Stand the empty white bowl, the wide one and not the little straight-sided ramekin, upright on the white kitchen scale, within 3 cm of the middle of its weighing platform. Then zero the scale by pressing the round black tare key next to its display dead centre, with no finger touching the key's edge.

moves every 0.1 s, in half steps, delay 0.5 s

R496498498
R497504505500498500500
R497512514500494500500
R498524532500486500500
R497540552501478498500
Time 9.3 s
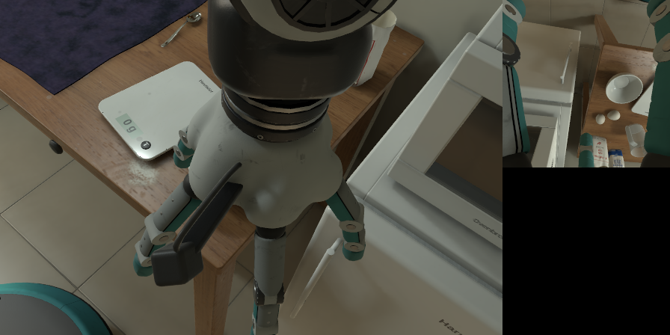C556 R508584296500600500489500599158t500410647i585472647m553573647r447573647l415472647e418474287

R496552567501474498500
R497558574500470500500
R496562576500468500500
R496564576503468499500
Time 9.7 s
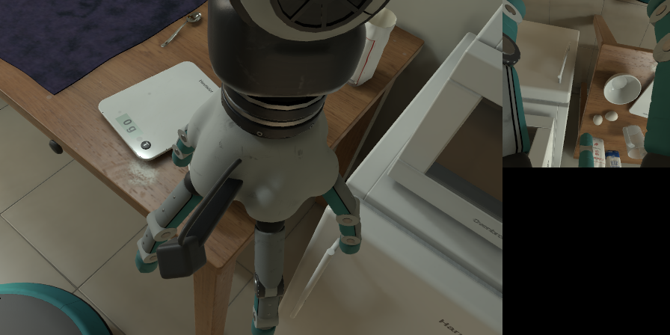C556 R508587300500600500483500599158t500410647i585472647m553573647r447573647l415472647e420475288

R495564573503468499500
R495564573501470498500
R494566571501470498500
R494568571503468499500
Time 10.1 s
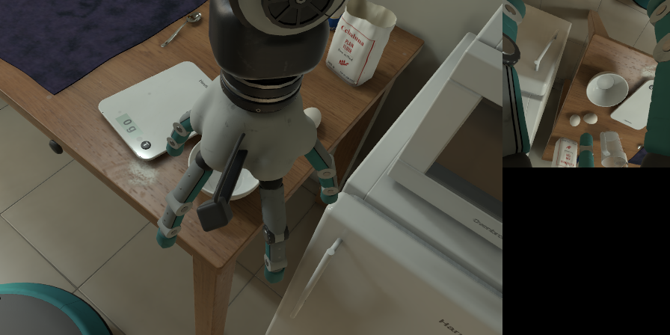C556 R507601316500600499462501592158t500410647i585472647m553573647r447573647l415472647e427479295

R496566567502470501500
R495562560500472500500
R495548547501478498500
R497530530503486499500
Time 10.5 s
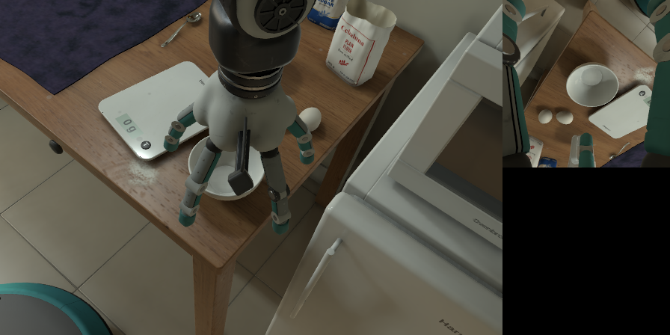C556 R507616333500600499441501580158t500410647i586472647m553573647r447573647l415472647e436485304

R497514514503492499500
R500504504
hold
hold
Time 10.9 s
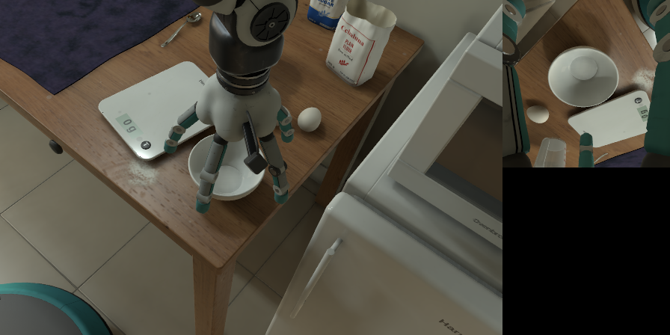C556 R506630347500600499425500566158t500410647i585472647m553573647r447573647l415472647e443494313

hold
hold
R497496496
R496496494
hold
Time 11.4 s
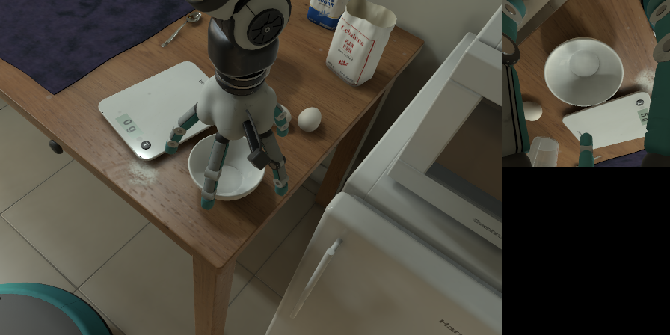C556 R506632349500600500423500563158t500410647i585472647m553573647r447573647l415472647e444495315

hold
R497498501
R498506508t500504500i496501500m498497500r502497500l504501500
R498516519t500505500i495502500m497496500r503496500l505502500
R494534535m497496500r503496500
R491550545t500503500i496501500m498497500r502497500l504501500
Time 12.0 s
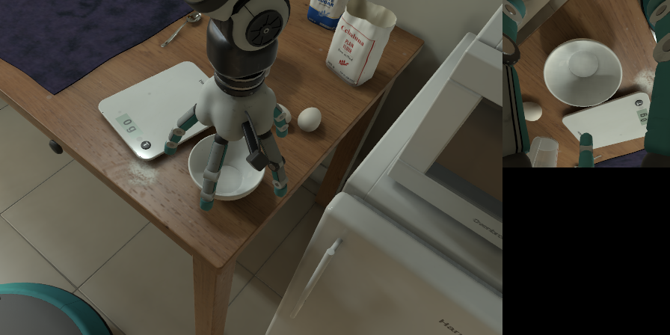C556 R506632348500600500423500563158t500410647i585472647m553573647r447573647l415472647e444495314

R493570532t500503500i497501500m498497500r502497500l503501500
R495584515t500501500i499500500m500499500r500499500l501500500
R498578504t500507502i489504502m493490502r507490502l511504502
R498560499t500499500i499500500m500500499r500500499l500500499
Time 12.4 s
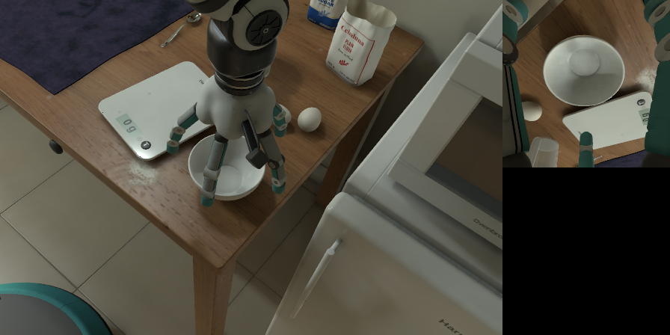C556 R506635352500600500423500564155t500414647i581474647m550569647r450569647l419474647e446498318

R497542496t500502501i496501501m498497501r502497501l504501501
R498528499t500498499i505498499m503504499r497504499l495498499
R498514499l497499499
hold
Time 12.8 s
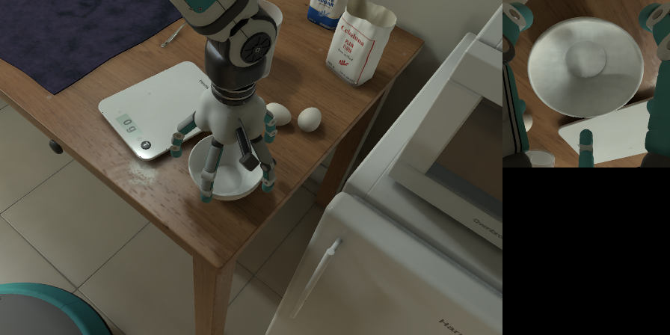C556 R505651358500600500423500563148t500417647i578475647m548566647r452566647l422475647e452510324

hold
hold
R499498497t500503499m500500499r500500499l502501500
R499500497t500507499i497501499m497497499r503497499l505502500
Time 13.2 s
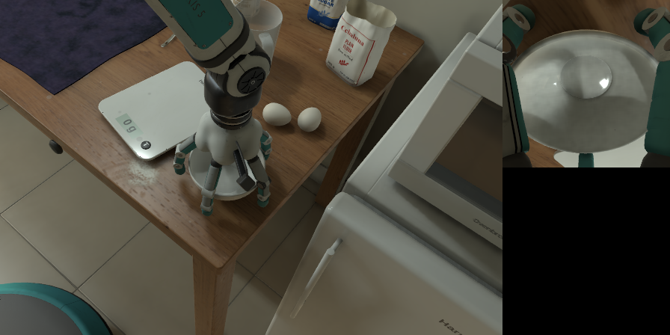C556 R505660358500600500423500563144t500419648i575475648m547564648r453564648l425475647e455515326

Rt500509500i493502500m495494500r505494500l508503500
R498500499t500510500i491503499m494492500r506492500l510503500
Rt500508500i490504500m494492500r506492500l510503500
Ri490504500m494491500r506491500l510503500
R499498497i489504500m494491500r506491500l511503500
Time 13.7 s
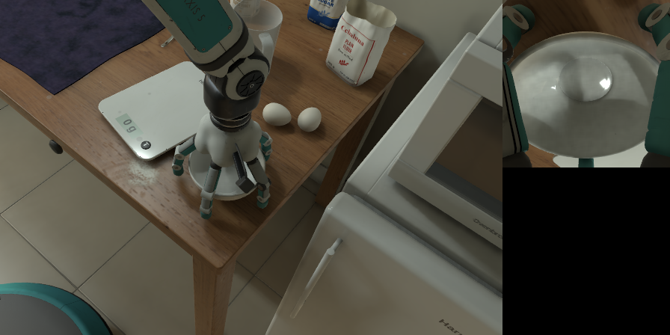C556 R505661358500600500423500563142t500422646i577475647m547564646r453564646l425476647e455515326

Rt500491500i489503500m493491500r507491500l511504500
Rt500491500i489503500m494491500r506491500l505502500
Rt500498500i499500500m499499500r501499500l501500500
Rt500510501i494502500m496495500r504495500l507502500
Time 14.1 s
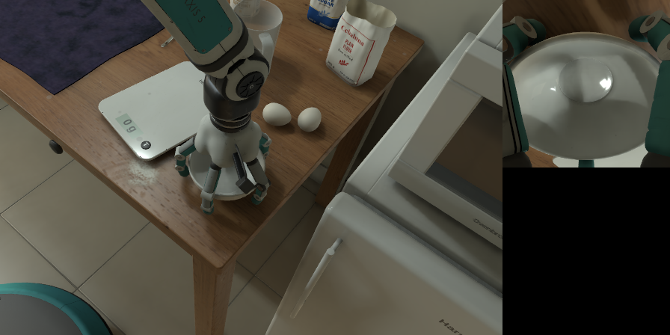C556 R505661358500600500423500563119t500432646i565479647m539555646r461555646l437480646e455515326

Rt500515500i488505499m492490499r508490499l514505499
Rt500515500i483506498m489486498r511486498l518506498
R498496499m490486498r510486498
R498486499m491487499r508487499
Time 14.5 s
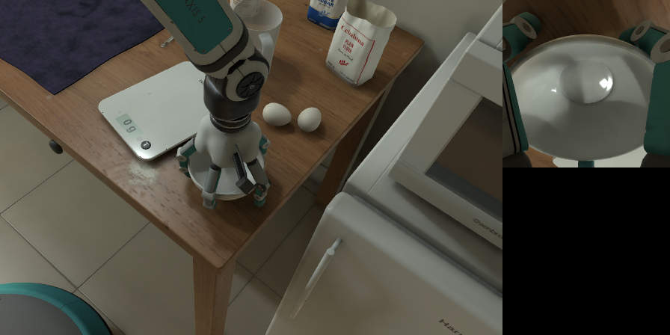C556 R505661358500600500423500563113t500425646i557481646m535548646r465548646l443481646e455515326

R498472499i487505499
R497452501l514505499
R495438506
R482436529
R467444553
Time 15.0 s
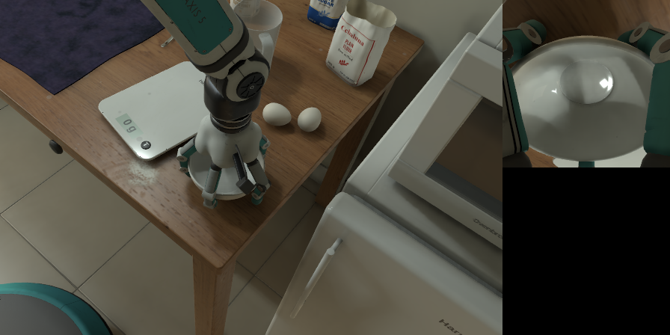C556 R505661358500600500423500563106t500432646i554482646m534547645r467547645l446483646e455514326

R459464571
R454486580
R453496584
R452498581
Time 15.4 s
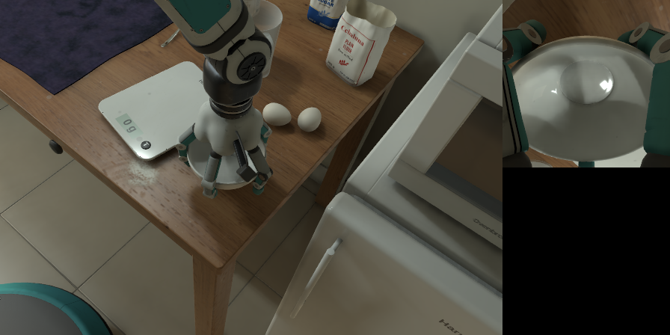C556 R504650360500600500423500564106t500432646i554482646m534547645r466547645l446483646e449507325

R452498581
R452502579i487506500
R460510567
R467518553
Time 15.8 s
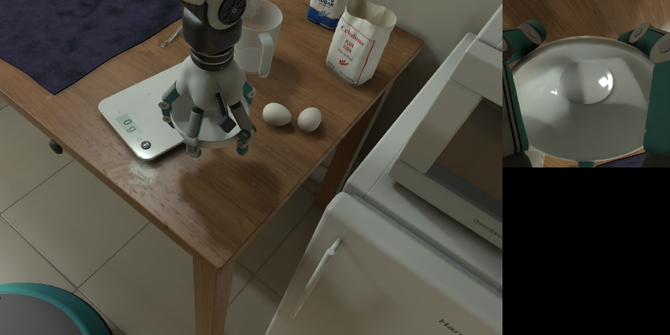C556 R495645377500600500423500563106t500432646i554482646m534547645r466547645l446483646e443506333

R479516534
R489512519
R495506506
hold
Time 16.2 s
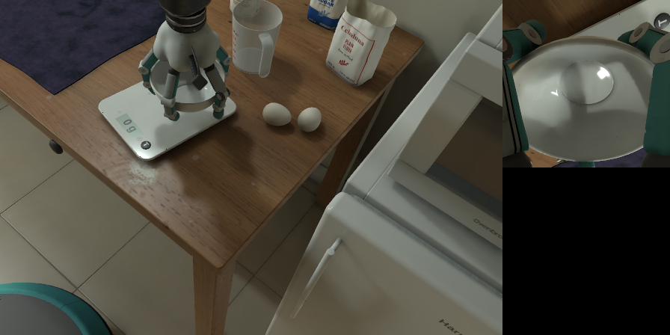C556 R484646395500600500423500563106t500432646i554482646m534547645r466547645l446483646e438510342

hold
hold
R498506499
R498518499
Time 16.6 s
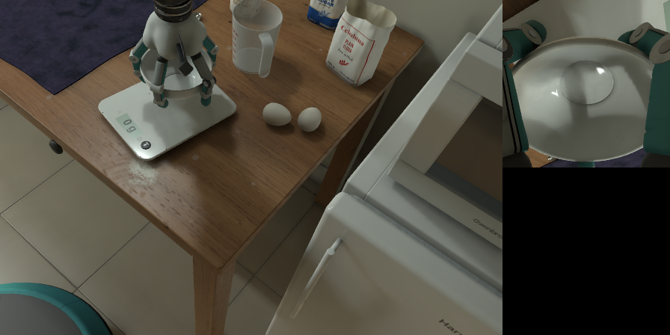C556 R480650402500600500423500563106t500432646i555483646m533547645r466547645l446483646e437514345

R498520499
R499516497
R497512496
R499508497i487507499m491488500l514506499
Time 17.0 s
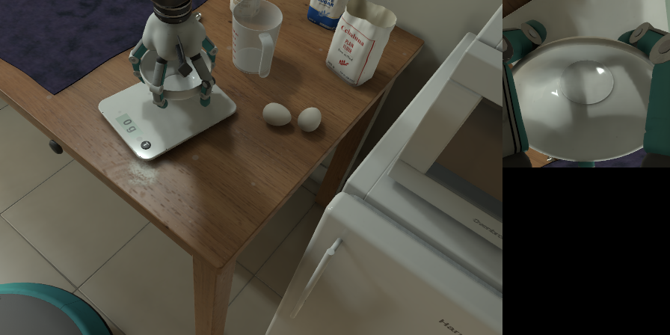C556 R480651402500600500423500563106t500432646i555483646m533547645r466547645l446483646e437514346

R498504499
hold
hold
hold
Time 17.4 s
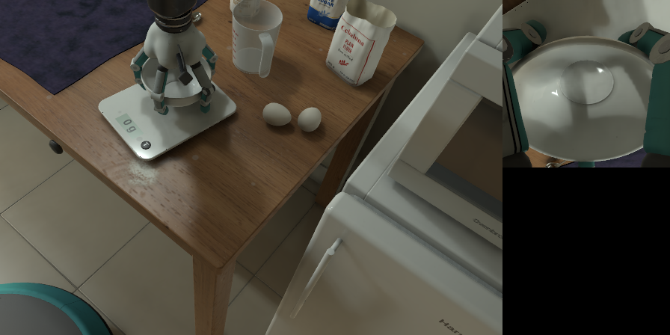C556 R480656402500600500423500563106t500432646i555483646m533547645r466547645l446483646e438517347

R499498497t500505500i493503500m496493500r504493500l507503500
Rt500499500i500500501m500500501r500500501l500500501
Ri501500500m500500501
Rm500499500r500499500l501500500
Rt500500501m500499500r501499500l501500500
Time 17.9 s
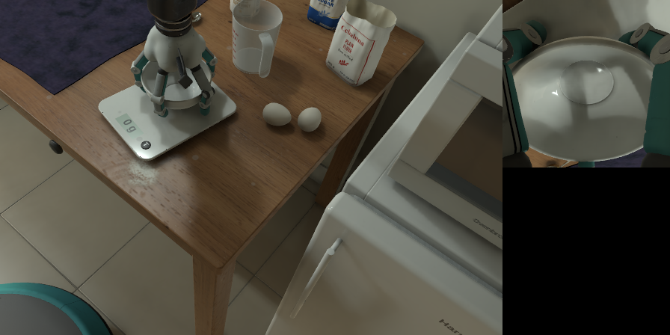C556 R480657402500600500423500563107t500432646i555483646m533548646r466547646l446483646e438518347

Rt500499500i500501500m500500499r500500499l500500499
Rt500496500i504499500m502503500r498503500l496499500
R499494497t500494500i512496500m507509500r493509500l489496500
R498492499t500491500i516494500m509512500r490513500l483494500
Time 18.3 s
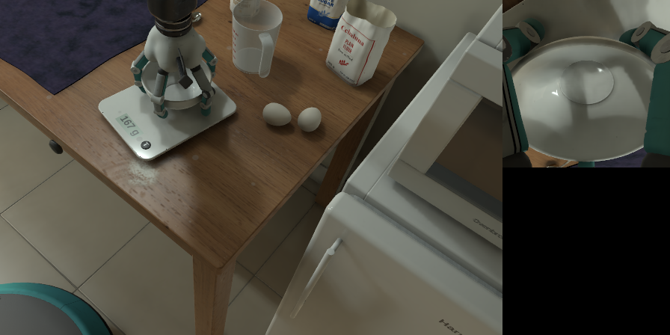C556 R480657402500600500423500563112t500430646i557482646m535550647r465549646l444482646e438518347

R498490499t500492500i513495500m508510500r492511500l486495500
R497486496t500494500i510496500m507508500r494508500l489496500
R497480496t500495500i507497500m505506500r496506500l493498500
R499468497r497503500
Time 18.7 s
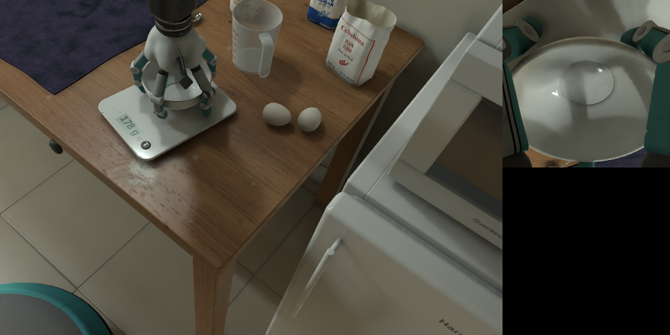C556 R480656402500600500423500563121t500426646i562481646m538554646r462553646l439481646e438518347

R499452497
R495428488501500498500t500501500
R487416476504500497500t500502500
R474442443506500496500
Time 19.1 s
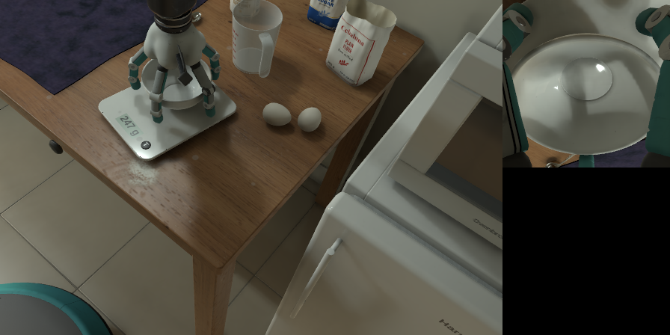C556 R480654402500600500423500563148t500416646i577475647m548566647r452566646l423475647e438516346

R464480414506500496500t500501500
R460498400506500496500
R459502402505500494500
R466502423504500495500
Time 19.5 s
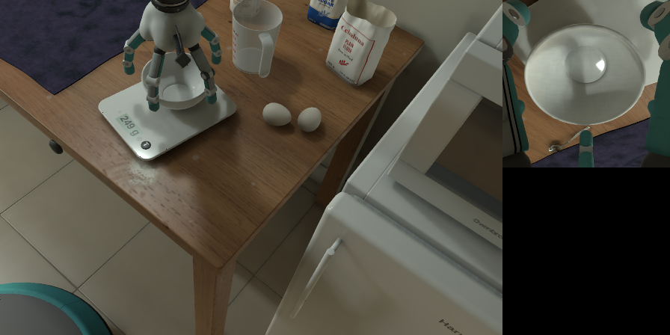C556 R479640400501600502423500563151t500416646i579474646m549567646r451567646l421475646e433505341

R476502448504500497500
R489500472
hold
hold
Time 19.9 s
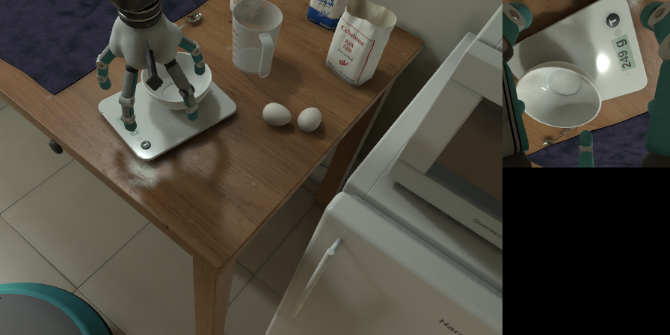C556 R471638379505600507423500564150t500417646i579474646m549567646r451567646l421475646e429492330

hold
hold
Rt500506503i497501502m498497502r502498502l503501502
Rt500531509i484506506m490486506r507492505l516507506
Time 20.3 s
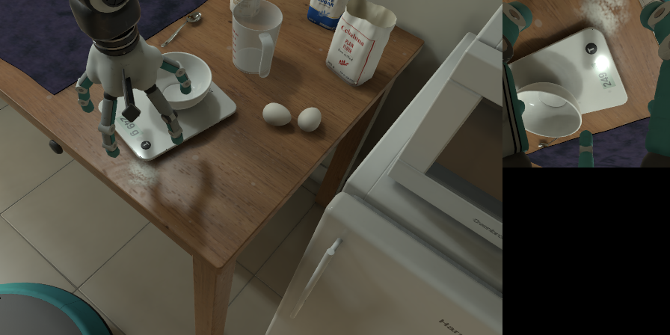C556 R468638373507599509423500564150t500417646i579474646m549567646r451567646l421475646e427490326

Rt500559507i471512509m481475509r521474510l528513509
Rt500578493i455519507m471461507r529465508l545520507
Rt500577474i463516504m476468504r530463503l537517504
Rt500549476i476510500r518478500l524510500
Rt500523484i492503500m495493500r507491500l508504499
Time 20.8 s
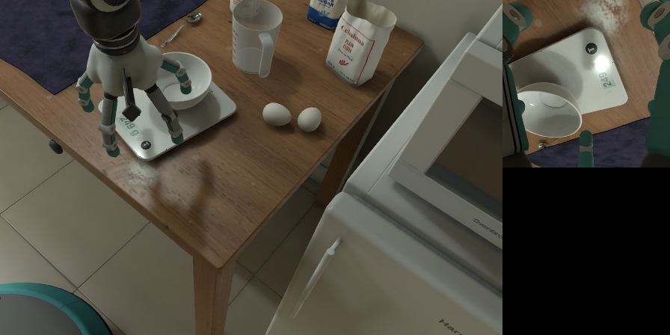C556 R468638373507599508423500564145t500421649i578475648m548566648r452566647l422475648e427490326

Rt500505496i497501499m498498499r502498499l502501499
Rt500495504i492501492m496495493r504493492l506500493
Rt500485511i489500476m495493476r503492476l509498477
Rt500482512i494498459m498497460r499497461l505495460
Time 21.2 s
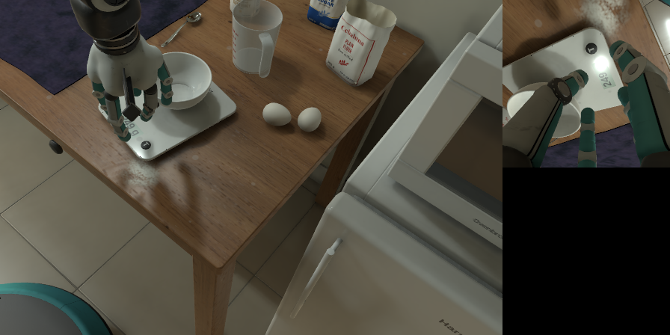C556 R468638373507599508423500564040t500512640i536493657m521530657r481530656l464495657e427490326

Ri505496462m503502464r495505462l497495465
Ri508496480m502505478r498505478l493496477
Rt500492505m502503489r498503490l495498493
Ri503499497m502503495r498502497l497499497
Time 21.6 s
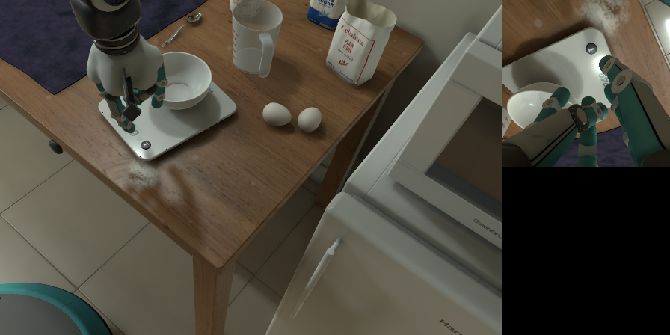C556 R468638373507599508423500564029t500521634i524496651m514520652r489520651l475497652e427490326

Rt500496502l499499497
R499506497
R497518496504500497500r500501499l500500499
R497536496506500496500
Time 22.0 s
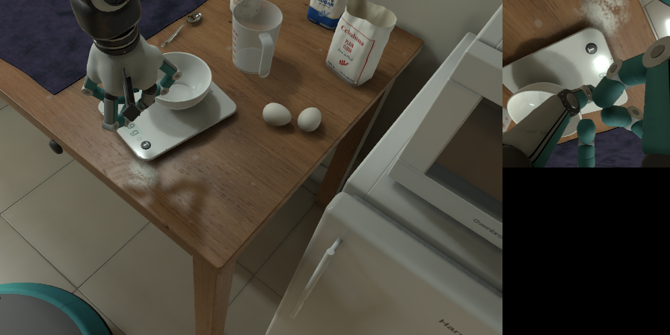C556 R468638373507599508423500564020t500505644i523493611m514520612r486520611l476493611e427490326

R498556495508500493500
R498566495508500493500
R497558496
R499540497
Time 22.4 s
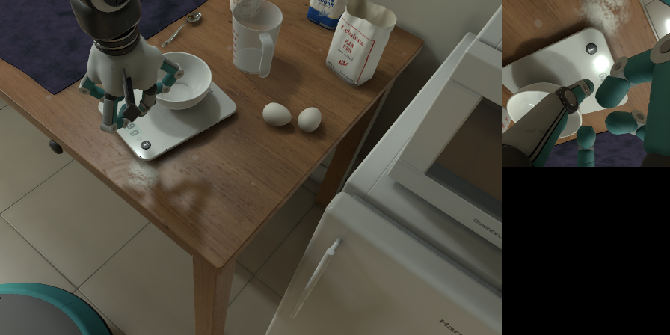C556 R468639373507599509423500564020t500500647i525492608m516522608r484521609l474491608e428491327

R499524497
R499514497
R497512496
R496508498
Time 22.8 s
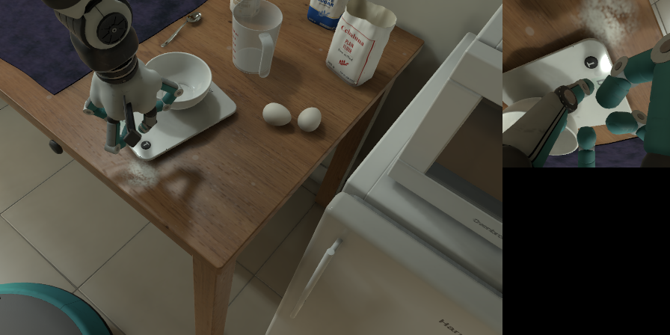C556 R468652372511599514423500564020t500500647i525492608m516522608r484522608l474492608e434498333

hold
R498496499
R499486497
R499468497
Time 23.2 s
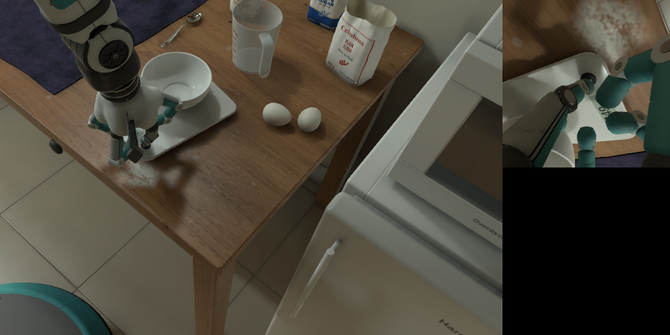C556 R469658372511598514423500564020t500500647i525492608m516522608r484522608l474492608e436502335

R499448497
R496430498
R496418498
R499416497
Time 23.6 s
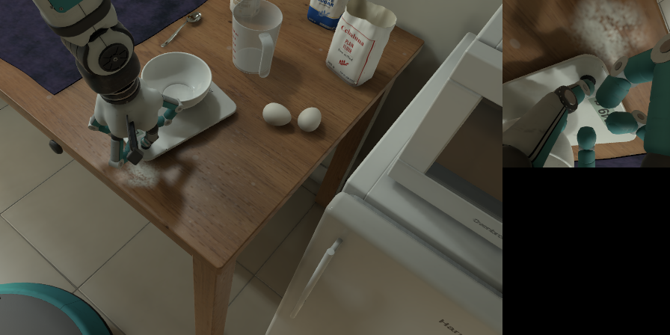C556 R468657372511598514423500564020t500501646i525492608m516522608r484522608l474492608e435501335

R499426497
R500442500
R500460500
R499478497
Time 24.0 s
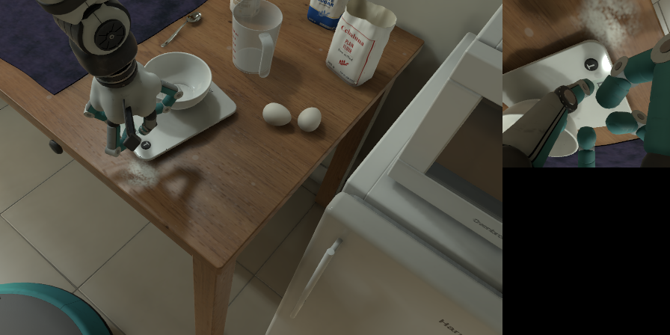C556 R468645372511598514423500564020t500500647i525492608m516522608r484522608l474492608e429491327

hold
hold
R498498499
hold
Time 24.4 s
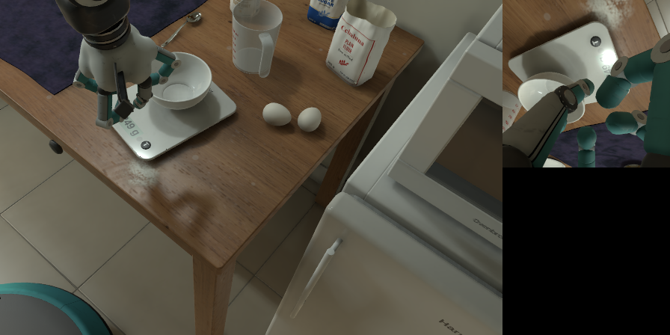C556 R468630372511598514423500564020t500500647i525492608m516522608r484522608l474492608e422484321

Rt500495502i501499504m501501504r499501504l499500504
Rt500473508i510497521m506508521r494508521l491497521
R499498497t500442509i532489537m520527537r480527537l468490537
Rt500430501i547485532m529540532r471540532l453484532
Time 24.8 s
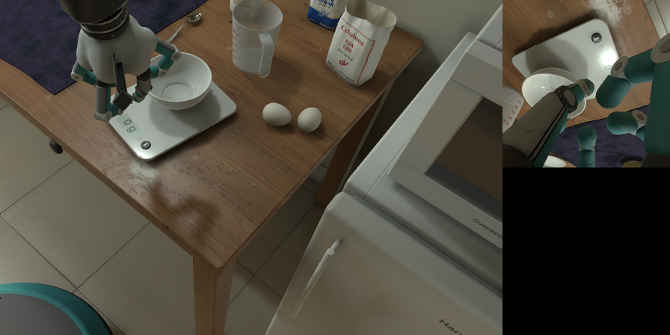C556 R468629372511598514423500564020t500500647i525492608m516522608r484522608l474492608e422484320

Rt500444493i548484515m530541515r470541515l452484515
Rt500468492
Rt500484494i515495498m509512498r491512499l486495498
hold
Rt500496498r499501500
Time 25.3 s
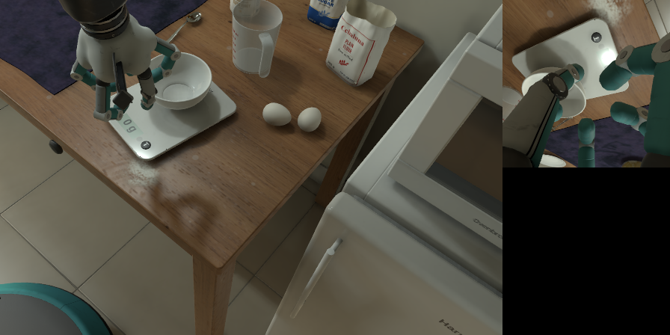C556 R468629372511598514423500564076t500457657i545485640m528538640r472539639l455486640e422484320

Rl499500500
hold
hold
hold
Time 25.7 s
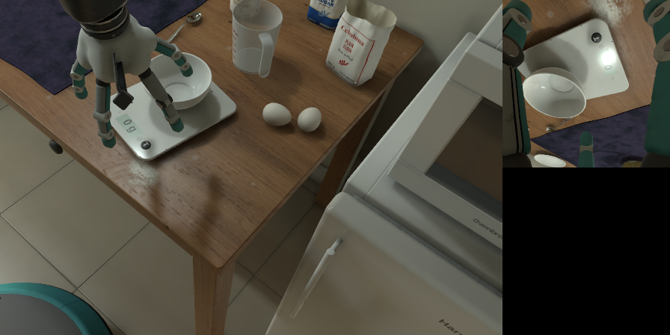C556 R468629372511598514423500564158t500412648i585472647m552572647r447573647l416472647e422484320

Rt500501500
hold
hold
hold
